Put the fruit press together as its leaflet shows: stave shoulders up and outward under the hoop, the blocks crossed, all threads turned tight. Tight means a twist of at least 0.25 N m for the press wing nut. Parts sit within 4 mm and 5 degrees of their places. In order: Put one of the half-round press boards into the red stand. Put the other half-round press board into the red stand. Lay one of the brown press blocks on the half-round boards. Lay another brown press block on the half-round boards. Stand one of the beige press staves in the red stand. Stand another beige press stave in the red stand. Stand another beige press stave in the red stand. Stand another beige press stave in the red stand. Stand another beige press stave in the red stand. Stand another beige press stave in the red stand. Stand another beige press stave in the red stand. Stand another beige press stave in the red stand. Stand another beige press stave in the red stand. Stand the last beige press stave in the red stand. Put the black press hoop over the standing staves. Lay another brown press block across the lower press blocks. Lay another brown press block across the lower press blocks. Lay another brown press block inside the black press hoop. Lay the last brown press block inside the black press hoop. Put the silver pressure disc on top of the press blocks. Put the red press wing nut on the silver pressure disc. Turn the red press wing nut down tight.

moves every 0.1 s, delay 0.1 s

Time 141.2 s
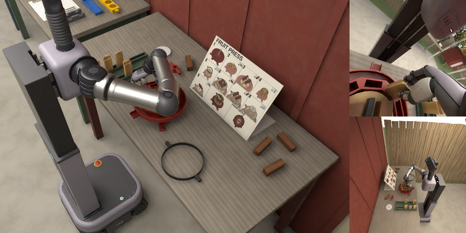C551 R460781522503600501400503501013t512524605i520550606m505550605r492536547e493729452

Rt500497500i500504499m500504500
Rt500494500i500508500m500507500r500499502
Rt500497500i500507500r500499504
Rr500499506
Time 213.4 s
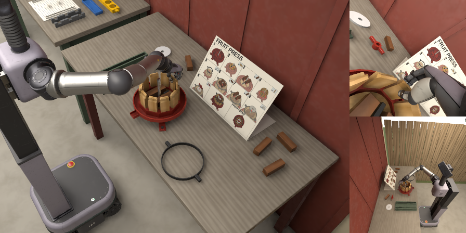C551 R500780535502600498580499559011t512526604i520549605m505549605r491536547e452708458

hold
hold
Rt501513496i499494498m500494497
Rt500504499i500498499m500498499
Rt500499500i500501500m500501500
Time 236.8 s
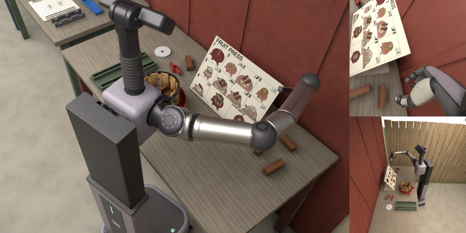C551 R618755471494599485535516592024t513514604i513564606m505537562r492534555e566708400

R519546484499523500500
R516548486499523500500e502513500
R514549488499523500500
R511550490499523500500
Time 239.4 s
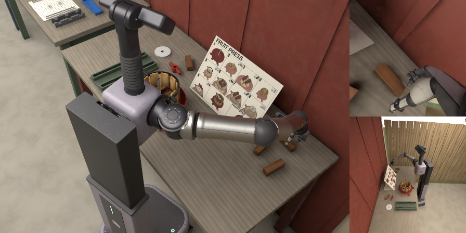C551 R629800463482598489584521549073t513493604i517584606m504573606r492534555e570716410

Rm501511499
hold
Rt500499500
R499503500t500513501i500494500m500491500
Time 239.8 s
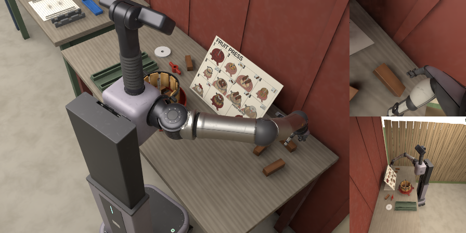C551 R629800463482598489584521549081t512490603i519586605m505590605r492534555e570716410

R499511500t500517501i500490500m500487500
R499518500t500515501m500488500
R500521500t500512500i501491499m500488500
R500517500501500499500t500507500i501490500m500488500
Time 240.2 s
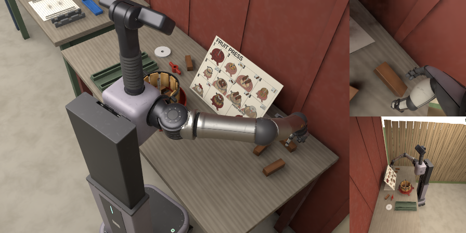C551 R629805463482598489584521549058t513506604i519576605m505577605r492534555e570718413

Rt500503500i501500500m500499500
Rt501510499i500497500m500498500r500500499
R498500500t500501500i500499500m500499500r500501500
Rt500508499i499493499m500493499r500500499
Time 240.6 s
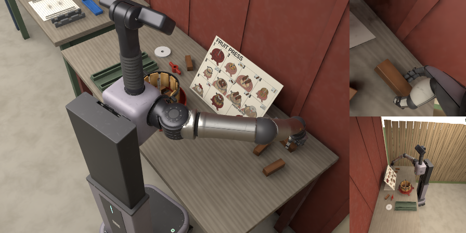C551 R629808463482598490585520549044t513514604i520570605m505571605r492534555e570719414

Rt500497500i500498500m500498500r500500501
Ri500498500m500498500
R499499500t500502500i500495500m500496500
Ri500495500
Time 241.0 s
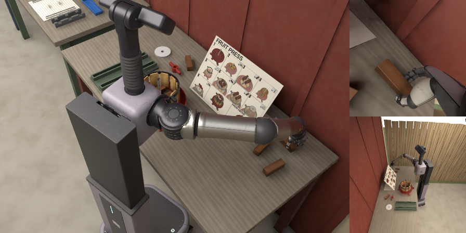C551 R629808463482598490585520549040t513514604i520566605m505566605r492534556e570719414

Rt500504500i500495500m500495500
Rt500503500i500496500m500496500
Rt500503500i500495500m500496500
Ri500495500m500496500
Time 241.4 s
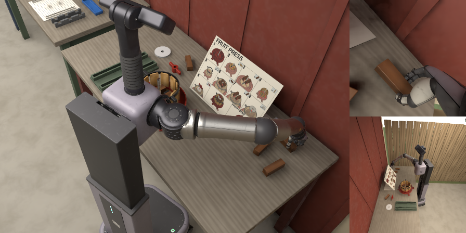C551 R629808463482598490585520549030t513518604i520560605m505561605r492534556e570719414

Rt500498500i500501500m500496500
Rt500503500i500498500m500499500
Rt501513498i499494499m500496499r500500498
Rt501522494i499490497m500493497
Rt502523493i499489497m500491496r500500497
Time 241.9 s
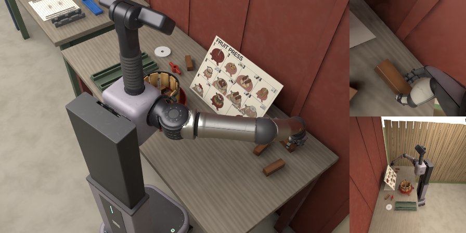C551 R629808463483598490585520549028t513518604i520558606m505558605r492534555e570719414

Rt502523493i498487497m499489496
Rr500500498
Rt502522493r500500498
Rr500500498
hold
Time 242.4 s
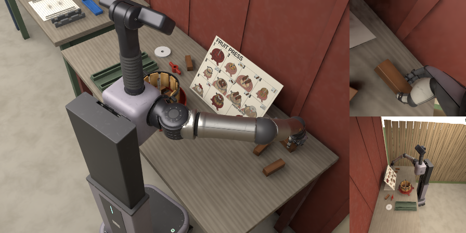C551 R629808463483598490585520550025t513520604i519558606m505558605r492534551e570719414

Rr500500498
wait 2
Rr500501498
R499497500
R499484500
R499466500e497490484
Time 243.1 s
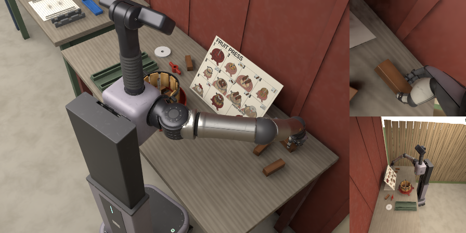C551 R629807462482598490585520549025t513520604i519558606m505558605r492535548e570719413

R499448500t502522493i499487496r500501499e495487477
R498437500
R497431500
R495430501
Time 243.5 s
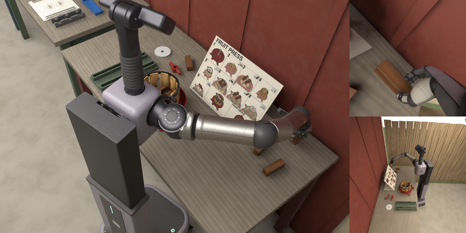C551 R629791462483598490585520549025t513520604i520558606m505558605r492536547e569715407

R487432501
R478435501499499501500
R467440500
R458445500
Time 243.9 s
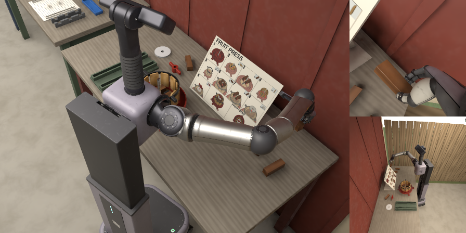C551 R625768463483598490584520550025t513520604i520558606m505558605r492536547e565711399

R450452501500499500500
R445457502500498500500
R441462504
R439466505
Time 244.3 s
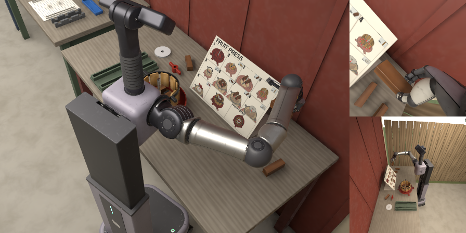C551 R608751463483598490584520551025t513520604i520558606m505558605r492536547e562715390

R437470506499499501500
R436473507499498501500
R434475509
R433478511500498501500
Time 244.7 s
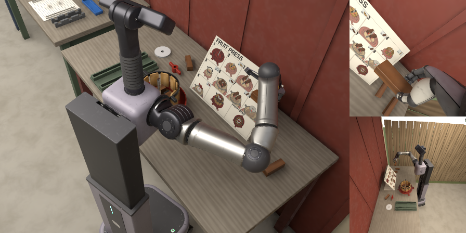C551 R586741465483598489583520552025t513520604i520558606m505558605r492536547e560717387

R433480513e503482508
R433482515
R433485518499498501500
R433487520
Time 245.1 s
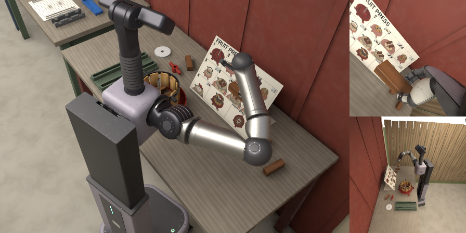C551 R561733470484598489582519554025t513520604i520558606m505558605r492536547e561708391

R433489522
R433491524500499502500
R434493526500498502500
R434494528
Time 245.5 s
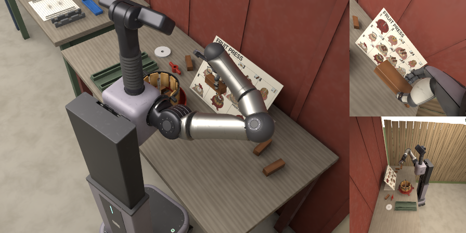C551 R541730476484598489581519555025t513520604i520558606m505558605r492536547e561695398

R435497530e480448551
R435499532500499501500e475453556
R436501534e471458559
R437503535500498501500e466464560
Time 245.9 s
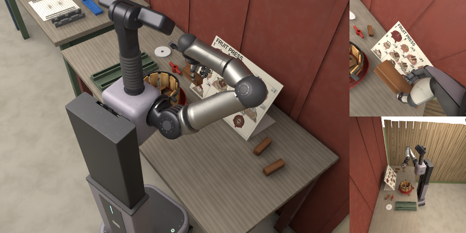C551 R517729488485598488581519556025t513520604i520558606m505558605r492536547e551672420

R438507537e462470561
R439510538500498502500e459478561
R441516539e457485560
R443521538e456493558
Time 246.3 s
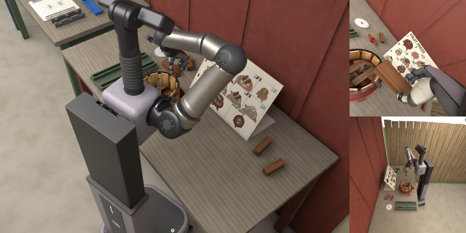C551 R499731499485598488580520557025t513520604i520558606m505558605r492536547e541665436

R450530534500498501500t501522493e459500555
R458539529e464507550
R472551520e472511543
R484561511e478514537
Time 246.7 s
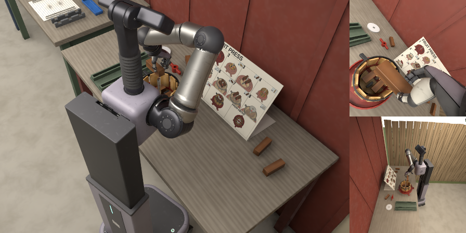C551 R483741510485598487579520559025t512520604i520558606m505558605r492536547e526663455

R493566503e481517534
R497566500e482519532
R499556499e484517527
R499542499e487514521
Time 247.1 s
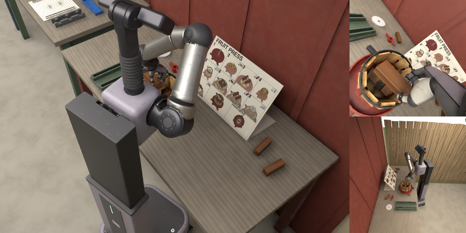C551 R481766512484598487578520559025t512520604i520558606m505558605r492536547e517671470

R499524499
R499511500
hold
hold
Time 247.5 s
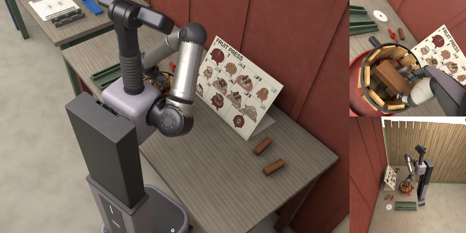C551 R480772512484598487578520559025t512520604i520558606m505558605r492536547e515673474

hold
hold
hold
R500500499
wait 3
R500499499504500499500
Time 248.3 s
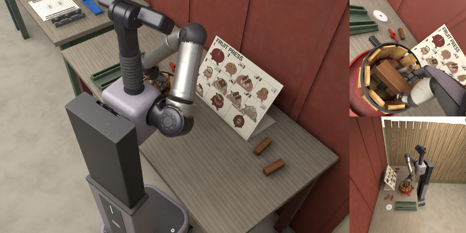C551 R480773512484598487578520559025t512520604i520558606m505558605r492536547e515673474

R501499498508501498500
R501499498509501498500
R500499498508501498500
hold
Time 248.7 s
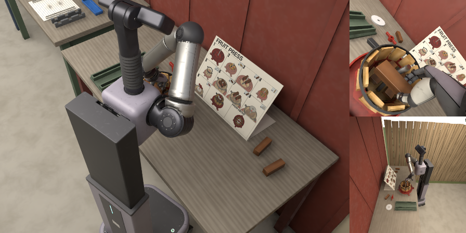C551 R481772512486599497579513560025t512520604i520558606m505558605r492536547e512671472

hold
R500500500
hold
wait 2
R499503500t503522493
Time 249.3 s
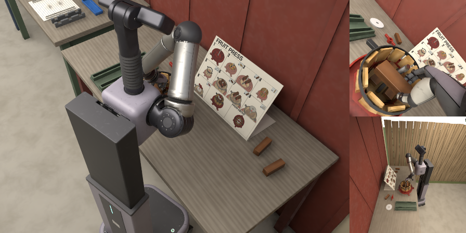C551 R481772512486599498579512560025t512520604i520558606m505558605r492536547e511670472

R499507500500501499500
R499512500e501511510
R500515500e507516514
R500516500e510518515
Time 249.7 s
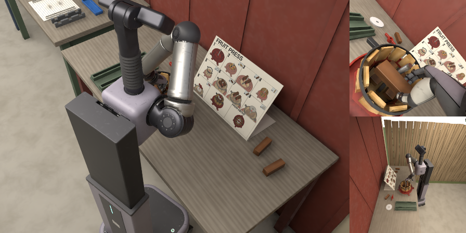C551 R481775512487599498580511559025t512520604i520558606m505558605r492536547e510672474

R501514500e507516513
R500512500e506514510
R499509500e507512508
R499506499e508511506
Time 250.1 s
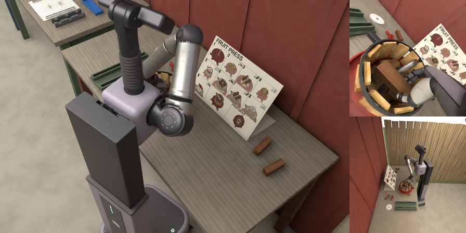C551 R481780512487599498580511559025t512520604i520558606m505558605r492536547e513679479

R500504499e508509505
R500502500e509509504
R500502500e508508504
Re506506503
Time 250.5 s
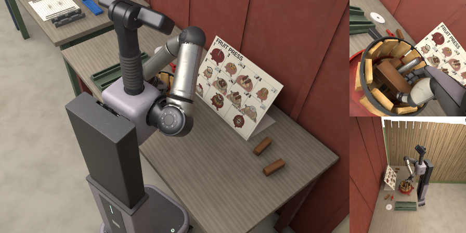C551 R481782511487599498580511559025t512520604i520558606m505558605r492536547e516681480

hold
hold
hold
Rt501511497i499493498m500495498
Rt500501500i500499500m500499500
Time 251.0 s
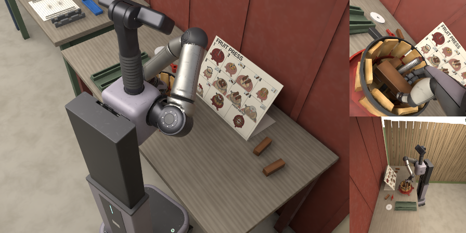C551 R481782512487599498580511559025t512520604i520558606m505558605r492536547e517683481

Rt500499500i500502500m500502500
Rt500498500i500503500m500503500
Rt500497500i500504500m500504500
Rt500497500
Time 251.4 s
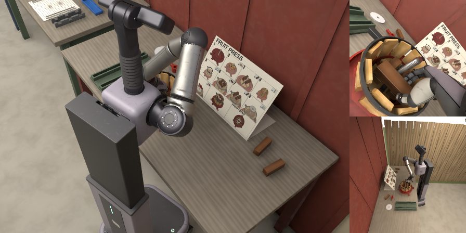C551 R481782512487599498580511559030t512518604i520560606m505560605r492536547e517683481

Ri500503500r500499502
Rr500499504
Ri500501500r500499504
Rr500499505
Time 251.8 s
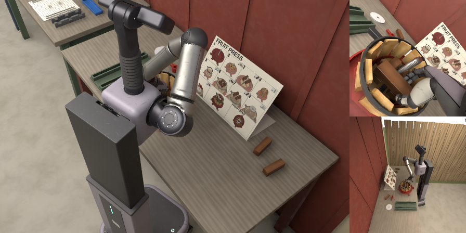C551 R481782512487599498580511559035t512515604i520564606m505563605r492535549e517683481

Ri500499500m501500500r500499505
hold
hold
R499483500
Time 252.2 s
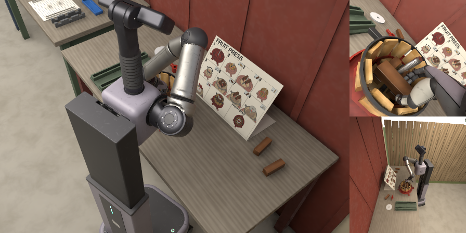C551 R481782512487599498580511559035t512515604i520563606m505563605r492534555e517683481

R499465500500499500500t501496500i500504500m500504500
R501447500500495500500i500505500m500505500e520474471
R503439499500490499500e526473464
R509435499500487499500e532475458
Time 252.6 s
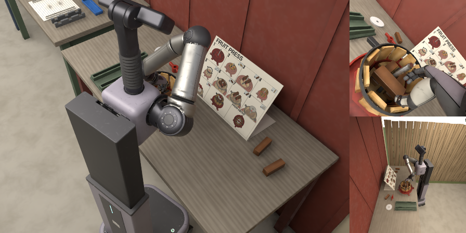C551 R481770512487599498578511561042t513512604i520567606m506567605r492534555e523675473

R514435500500484499500t500499500e535480455
R521436501500484499500e538486453
R527439501500483499500e540493452
R533443501500483498500e540500452
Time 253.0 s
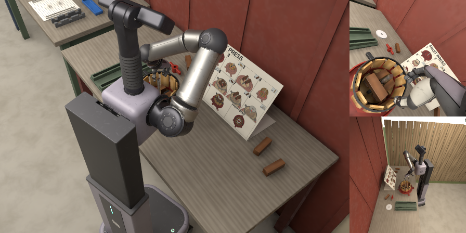C551 R486747512489599496566510575044t513511604i520568606m506568605r492534555e536669456

R539447500500483498500e540507453
R544451499500483498500e539514454
R549455499501483499500
R553461498501483499500
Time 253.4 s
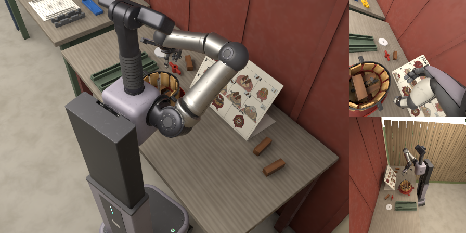C551 R498731512491600495551509585044t513511604i520568606m506568605r492534555e546671444

R557466496501483499500
R559472493500483498500
R561476491500483498500e523530465
R562482489501483498500e520531468
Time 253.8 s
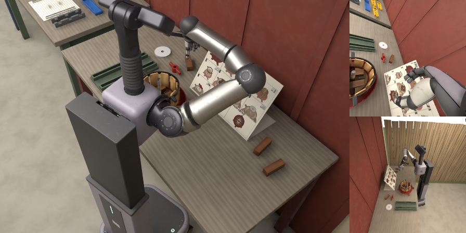C551 R518718510493600495533507594044t513511604i520568606m506568605r492534555e557680429

R563486486501484499500e517531469
R563492483501484499500e513530470
R562496480501483498500e510529472
R560501477501483498500e508528474
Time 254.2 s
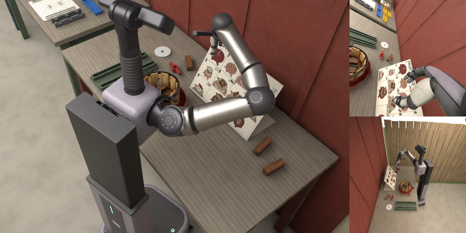C551 R541713506495600495514506599044t513511604i520568606m506568605r492534555e564691417

R559506474501483498500
R558512472501483499500
R556517470501483499500
R553522468501483499500
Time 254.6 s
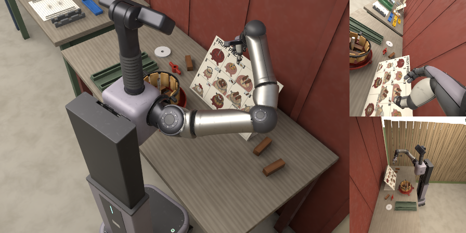C551 R565715496497600496491504599044t513511604i520568606m506568605r492534555e566702406

R550527467500483499500
R547531467501483499500
R544536468501484499500
R540542469501484499500
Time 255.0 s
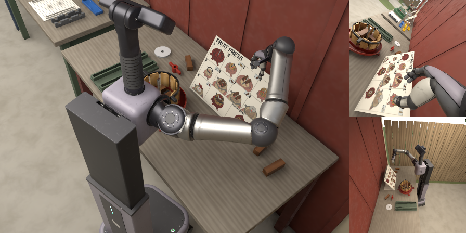C551 R581723485499600496473503596044t513511604i520568606m506568605r492534555e566707402

R536546471501483499500
R531551474501483499500
R526554476501483499500
R521558480501483499500
